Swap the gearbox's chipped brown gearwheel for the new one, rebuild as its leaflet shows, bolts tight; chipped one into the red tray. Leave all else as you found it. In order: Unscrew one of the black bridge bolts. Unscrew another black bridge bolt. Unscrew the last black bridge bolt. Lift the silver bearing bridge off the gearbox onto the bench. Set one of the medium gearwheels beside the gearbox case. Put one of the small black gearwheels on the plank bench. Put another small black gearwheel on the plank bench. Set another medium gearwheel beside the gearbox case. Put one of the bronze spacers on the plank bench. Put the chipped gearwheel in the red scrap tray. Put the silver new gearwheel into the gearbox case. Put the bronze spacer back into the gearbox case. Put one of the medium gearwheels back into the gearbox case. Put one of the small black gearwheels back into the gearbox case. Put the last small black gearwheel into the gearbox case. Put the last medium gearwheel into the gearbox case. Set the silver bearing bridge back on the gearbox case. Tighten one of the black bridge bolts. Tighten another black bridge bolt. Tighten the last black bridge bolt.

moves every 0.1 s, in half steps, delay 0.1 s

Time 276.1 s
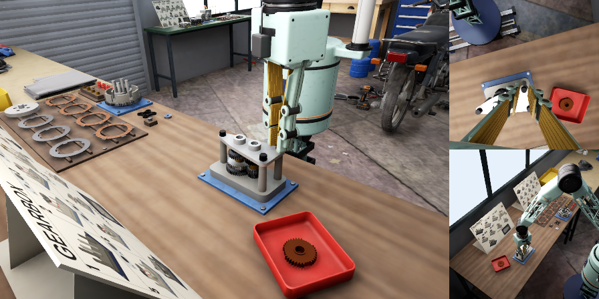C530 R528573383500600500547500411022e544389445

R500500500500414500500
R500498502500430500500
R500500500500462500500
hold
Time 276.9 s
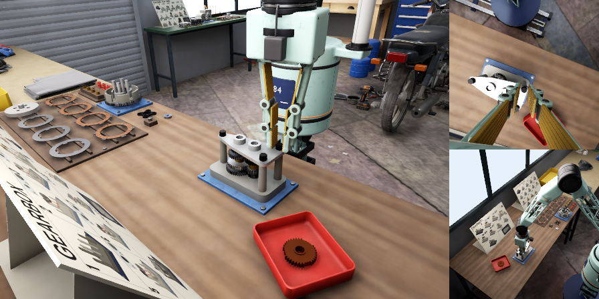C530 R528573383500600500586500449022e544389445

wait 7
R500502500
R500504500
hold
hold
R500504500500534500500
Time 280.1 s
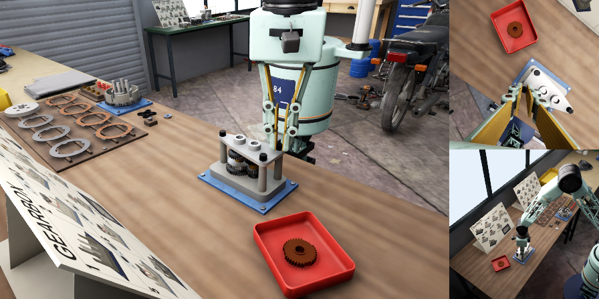C530 R528573383500600499406500533012e544389445

R500504500500588500500
R500504502500586500500
R500504502500586500500
R500504500502586498500
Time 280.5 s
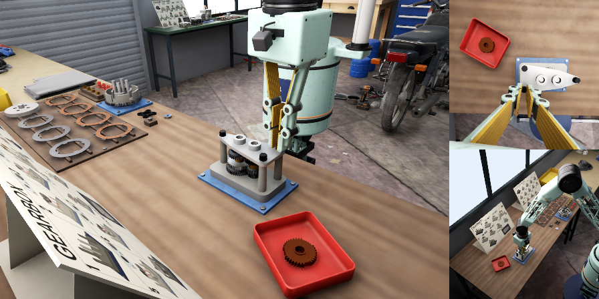C530 R528573383500600500442500582012e544389445

R500504500500586500500
R500504500500588500500
R500504500500588500500
R500504500500586498500
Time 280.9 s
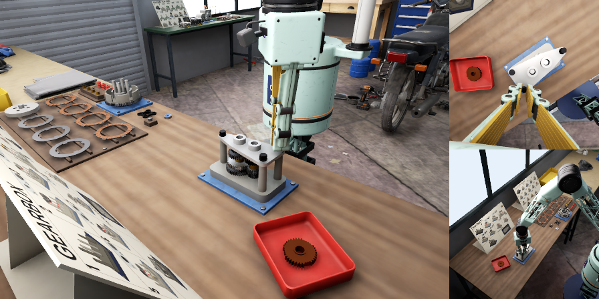C530 R528573383500600500501500600012e544389444

R500504500500586500500
R500504500500586500500
R500504500500586500500
R500504500500588498500
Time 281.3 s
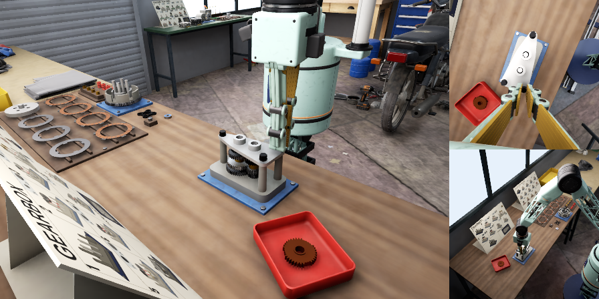C530 R528573383500600500558500581012e544389444

R500502500500578500510
R500502500500546500500
hold
hold
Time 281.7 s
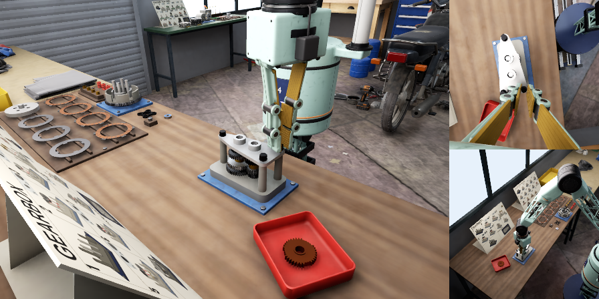C530 R528573383500600500587500549021e544389444

R500500500500490500500
R500500500500458500500
R500500500500428500500
R500500500500416500500
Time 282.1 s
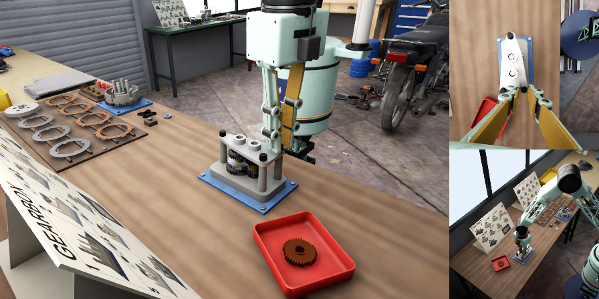C530 R528574383500600500577500564022e544389444

R500500500500414500500
R500500500500414500500
R500500500500414500500
R500500500500414500500
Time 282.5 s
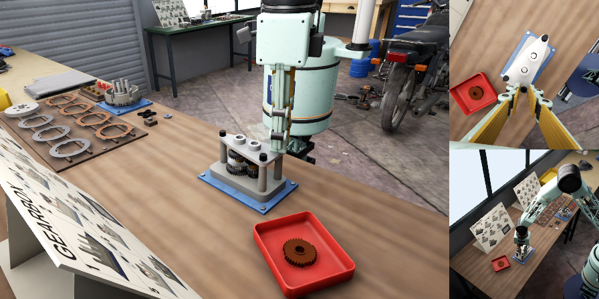C530 R528574383500600500525500597022e544389444

R500500500500414500500
R500500500500416500500
R500500500500414500500
R500500500500414500500
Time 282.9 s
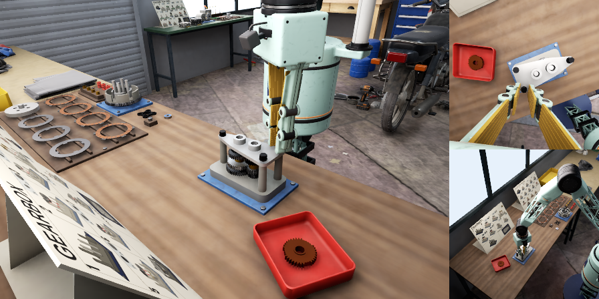C530 R528574383500600500464500593022e544389444

R500500500500414500500
R500500500500416500500
R500500500500414500500
R500500500500414500500
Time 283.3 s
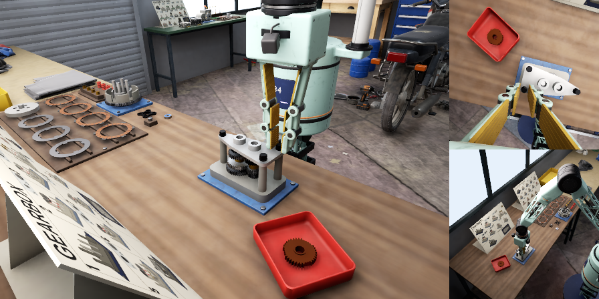C530 R528574383500600500417500555022e544389444

R500500500500414500500
R500500500500416500500
R500500500500416500500
R500500500500414500500
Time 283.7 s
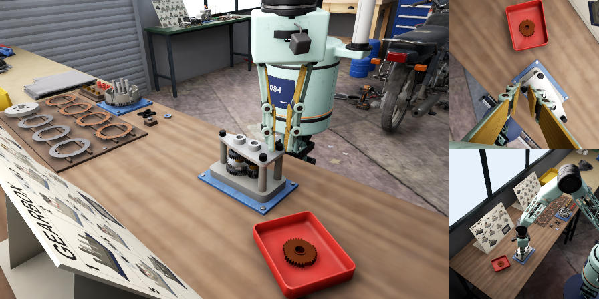C530 R528574383500600500400500497022e544389444

R500500500500414500500
R500500500500414500500
R500500500500414500500
R500500500500416500500
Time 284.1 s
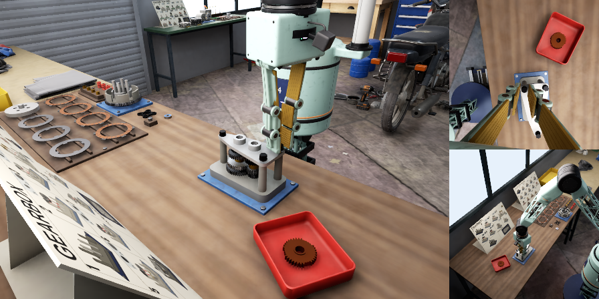C530 R528574383500600500421500439022e544389444

R500500500500416500500
R500500500500414500500
R500500500498414500500
R500500500498414500500
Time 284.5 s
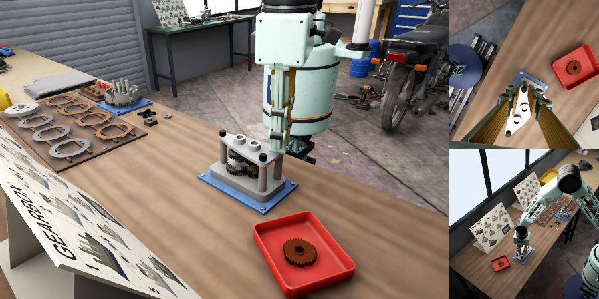C530 R528574383500600500471500404022e544389444

R500500500500416500500
R500500500500416500500
R500502500500414500500
R500500502500414500500
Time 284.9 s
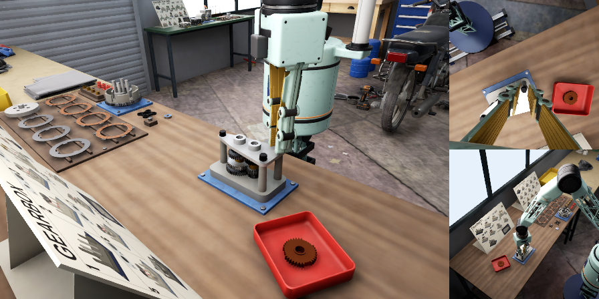C530 R528574383500600500532500405022e544389444

R500500500500414500500
R500500500500414500500
R500500500500430500500
R500500500500464500500
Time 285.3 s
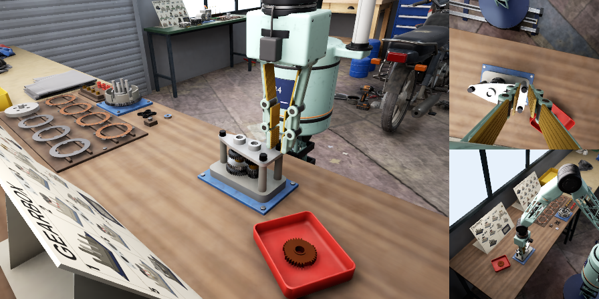C530 R528574383500600500581500441022e544389444

R500500500500490500500
hold
R500500500500502500478
hold
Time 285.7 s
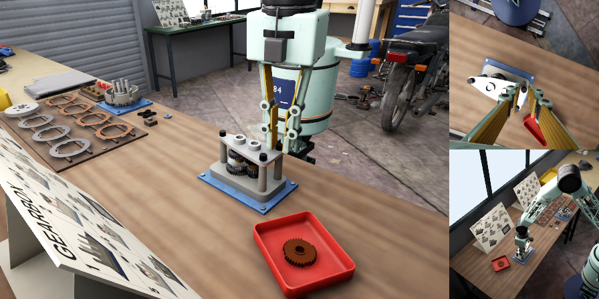C530 R528574383500600500586500449022e544389444

hold
hold
hold
hold
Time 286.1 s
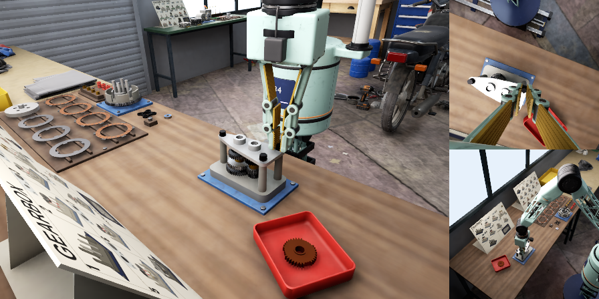C530 R528574383500600500586500449012e544389444

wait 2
R500500500500534500500
R500500500500568500500
R500500500500584500500
R500500500500586500500
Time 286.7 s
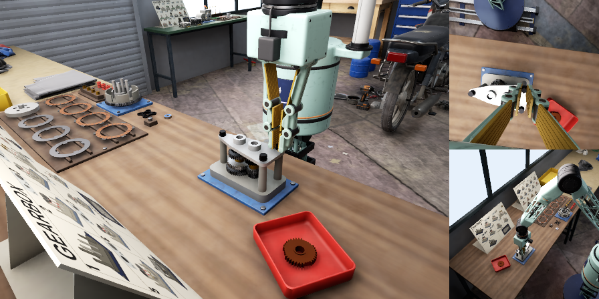C530 R528574383500600500566500425012e544389444

R500500500500586500500
R498500500500586500500
R498500500500586500500
R498500500500586500500
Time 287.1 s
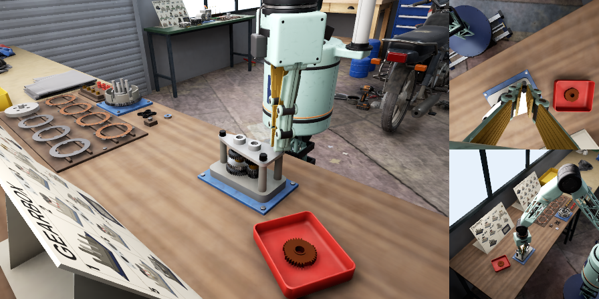C530 R528574383500600500510500400012e544389444

R500500500500584500500
R500500500500584500500
R498500500500586500500
R498500500500586500500
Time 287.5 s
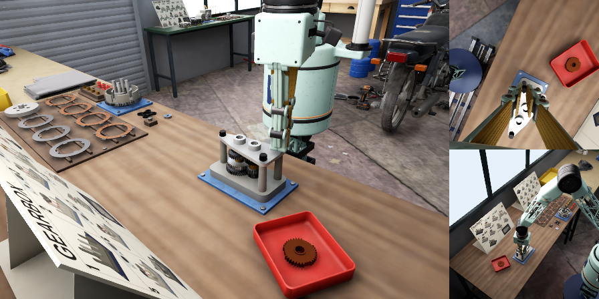C530 R528574383500600500451500413012e544389444

R498500500500586500500
R500500502500584500500
R498500502500586500500
R500500502500586500500
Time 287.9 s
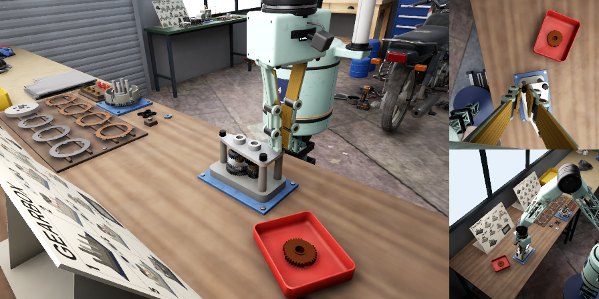C530 R528574383500600500409500458012e544389444

R500500502500586500500
R500500502500586500500
R500500502500586498500
R500500502502586498500
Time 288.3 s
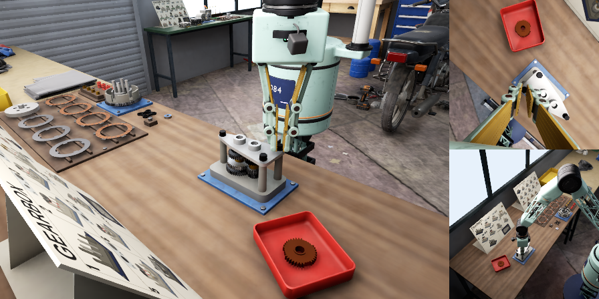C530 R528574383500600499402500519012e544389444

R500500502502584500500
R500500502502584500500
R500500502500586500500
R500500502500586500500
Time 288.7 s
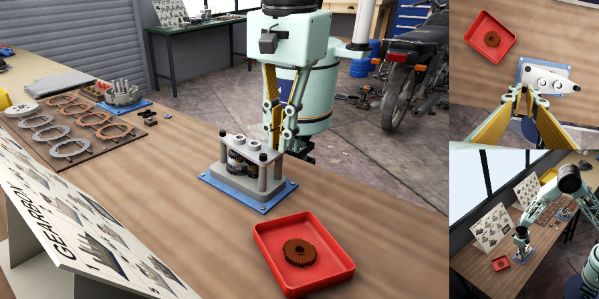C530 R528574383500600500431500572012e544389444

R500500502500586500500
R500500502500586500500
R500500502500586498500
R500500500500586500500
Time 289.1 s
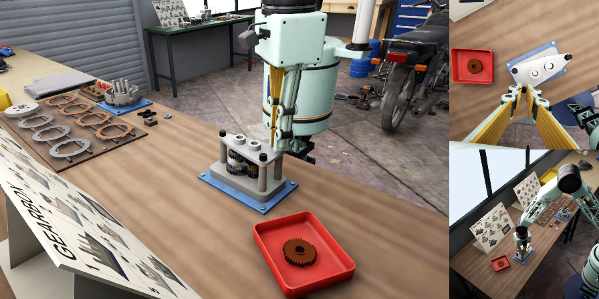C530 R528574383500600500486500599012e544389444

R500500500500586500500
R500500500500584500500
R500500500500584498500
R500500500500586500500
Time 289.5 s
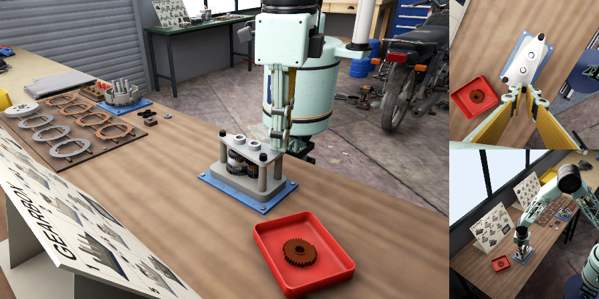C530 R528574383500600500545500589012e544389444

R500500500500586500500
R500500500500576500510
R500500500500544498500
hold
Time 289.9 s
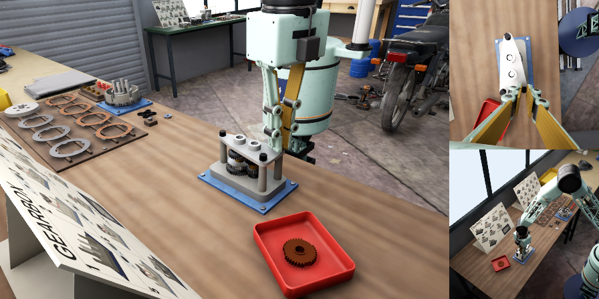C530 R528574383500600500586500551012e544389444

R500500500500500500500
hold
hold
R500500500500490500500
R500500500500460500500
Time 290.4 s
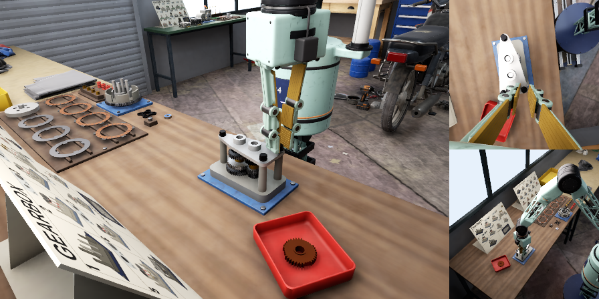C530 R528574383500600500587500549022e544389444

R500500500500430500500
R500500500500416500500
R500500500500414500500
R500500500500414500500
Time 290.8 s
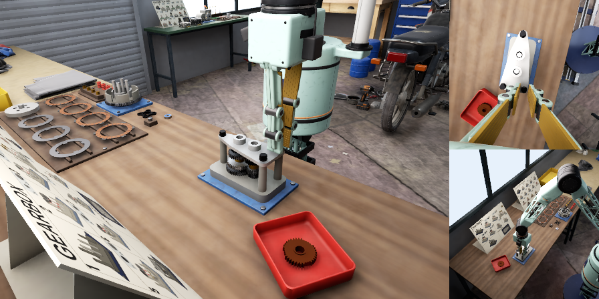C530 R528574383500600500560500580022e544389444

R500500500500414500500
R500500500500414500500
R500500500500414500500
R500500500500414500500
